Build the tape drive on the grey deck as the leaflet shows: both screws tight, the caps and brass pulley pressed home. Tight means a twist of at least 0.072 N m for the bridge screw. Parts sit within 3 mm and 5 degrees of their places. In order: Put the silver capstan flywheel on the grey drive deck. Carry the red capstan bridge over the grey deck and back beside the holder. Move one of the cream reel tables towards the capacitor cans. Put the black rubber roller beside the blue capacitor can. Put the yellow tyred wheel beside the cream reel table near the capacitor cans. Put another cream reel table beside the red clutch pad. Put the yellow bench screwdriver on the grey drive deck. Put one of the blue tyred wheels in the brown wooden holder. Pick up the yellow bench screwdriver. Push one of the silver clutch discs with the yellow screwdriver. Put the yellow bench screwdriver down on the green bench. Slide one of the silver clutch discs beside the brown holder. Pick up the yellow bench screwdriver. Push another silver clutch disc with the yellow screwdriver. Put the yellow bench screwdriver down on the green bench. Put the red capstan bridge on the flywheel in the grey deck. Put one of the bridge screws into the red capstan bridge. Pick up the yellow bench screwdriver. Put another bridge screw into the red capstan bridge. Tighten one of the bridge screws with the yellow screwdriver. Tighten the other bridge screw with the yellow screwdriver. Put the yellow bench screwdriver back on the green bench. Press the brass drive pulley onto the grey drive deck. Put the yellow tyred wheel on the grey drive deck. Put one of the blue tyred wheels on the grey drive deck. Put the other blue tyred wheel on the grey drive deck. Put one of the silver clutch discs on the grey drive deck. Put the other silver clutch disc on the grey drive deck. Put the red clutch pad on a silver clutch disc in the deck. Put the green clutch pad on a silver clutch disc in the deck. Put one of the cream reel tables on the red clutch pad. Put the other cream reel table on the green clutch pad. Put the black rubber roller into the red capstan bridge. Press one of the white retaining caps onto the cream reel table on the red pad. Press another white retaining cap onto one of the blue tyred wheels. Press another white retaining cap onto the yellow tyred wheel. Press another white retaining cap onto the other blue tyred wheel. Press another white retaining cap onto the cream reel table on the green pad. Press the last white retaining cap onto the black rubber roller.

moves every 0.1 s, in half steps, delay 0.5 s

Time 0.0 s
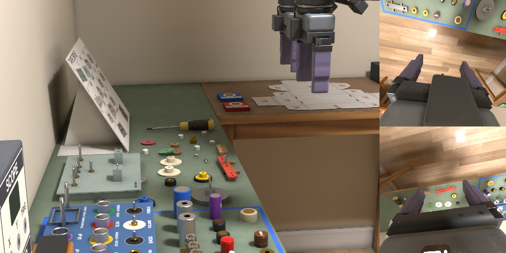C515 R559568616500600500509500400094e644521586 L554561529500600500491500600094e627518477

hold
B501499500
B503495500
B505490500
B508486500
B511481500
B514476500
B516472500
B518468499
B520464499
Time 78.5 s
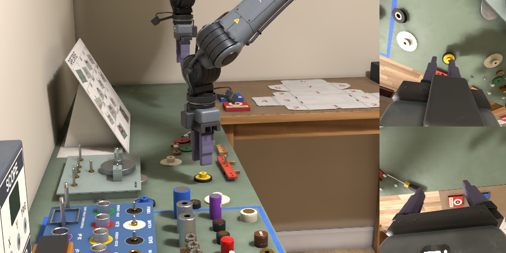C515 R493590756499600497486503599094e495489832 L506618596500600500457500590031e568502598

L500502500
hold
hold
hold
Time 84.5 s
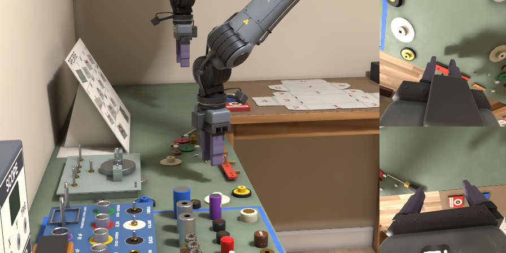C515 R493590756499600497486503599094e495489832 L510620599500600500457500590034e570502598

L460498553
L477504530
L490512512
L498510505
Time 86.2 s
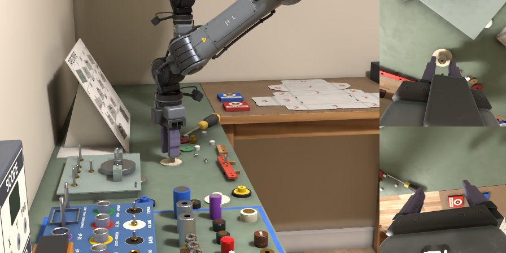C515 R493590756499600497486503599094e495489832 L485627632500600500458500591034e554518612

L500500500500500500466
hold
hold
hold
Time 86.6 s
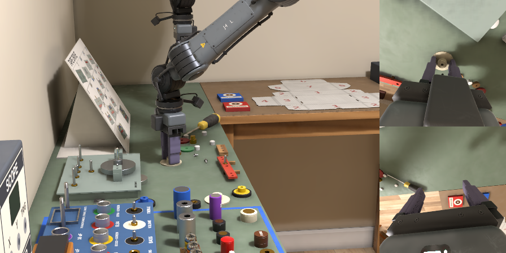C515 R493590756499600497486503599094e495489832 L486631631500600500458500591034e552519613

hold
hold
hold
hold
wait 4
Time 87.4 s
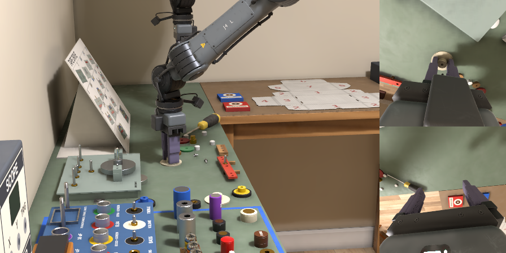C515 R493590756499600497486503599094e495489832 L486631631500600500458500591021e552519613

L499476509
L496456523
L490468553e501502508
L484488583
L481496597
L482498599
L483498596
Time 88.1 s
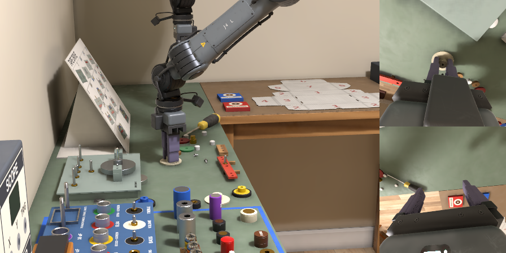C515 R493590756499600497486503599094e495489832 L486629632500600500458500591021e553518613

L483498596
L483500592
L484502583
L489512562
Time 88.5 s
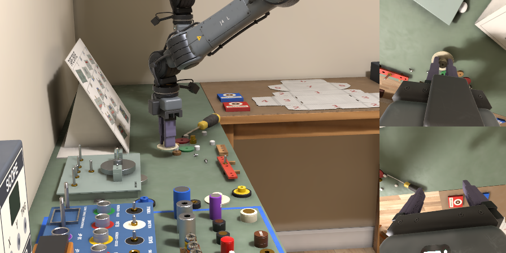C515 R493590756499600497486503599094e495489832 L482624651500600500458500591021e550521618

L494524541
L497524520
L498518507e485502506
L499514498e489500500
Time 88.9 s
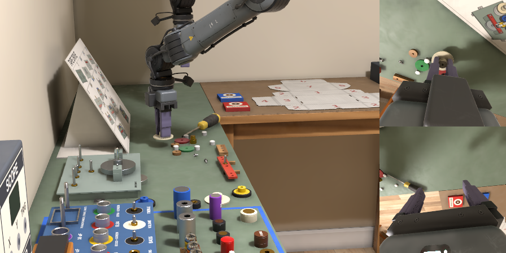C515 R493590756499600497486503599094e495489832 L479624669500600500458500591021e544524624

L501512497e494502502
L501508502e497502503
hold
hold
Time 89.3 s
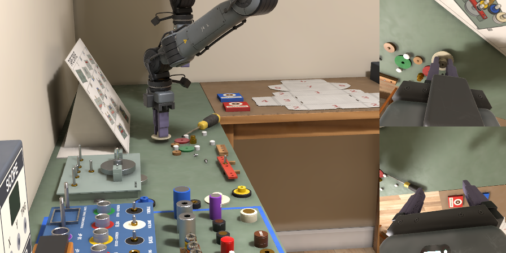C515 R493590756499600497486503599094e495489832 L477629680500600500458500591021e537526630

hold
L500500500500500500510
hold
hold
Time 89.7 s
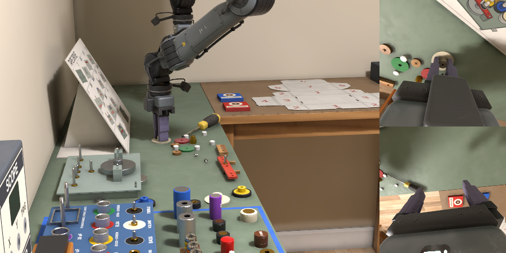C515 R493590756499600497486503599094e495489832 L477631680500600500458500591021e536527631

hold
L503496501
L507478506500496500500
L516460515500492500522
L538460539500482500500
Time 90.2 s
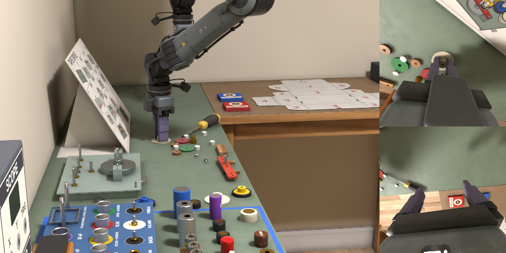C515 R493590756499600497486503599094e495489832 L477631680500600500458500591027e536527631

L557472562500472500500
L566478573500470500500
L565478572500468500500
L565478570500468500500
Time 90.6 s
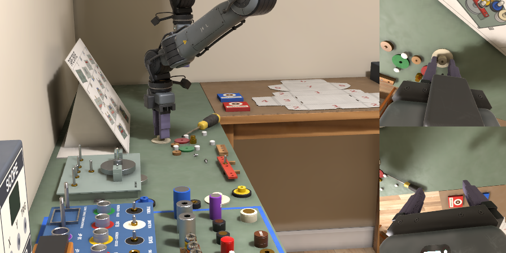C515 R493590756499600497486503599094e495489832 L478627681500600500456500590037e537526630

L565478570500470500500e502502523
L561480565500472500500e500502523
L553482557500474500500e502500529
L544490548499478498500e503500531
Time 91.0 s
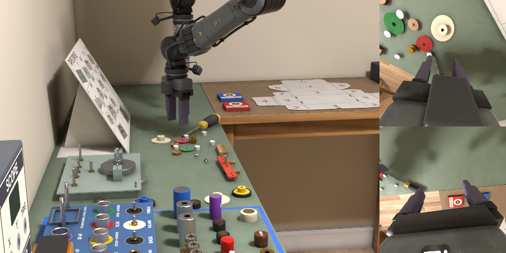C515 R493590756499600497486503599094e495489832 L493620696500600500436500577053e544525633

L533500537499484498500
L519508521500492500500
L507512506
L500510500
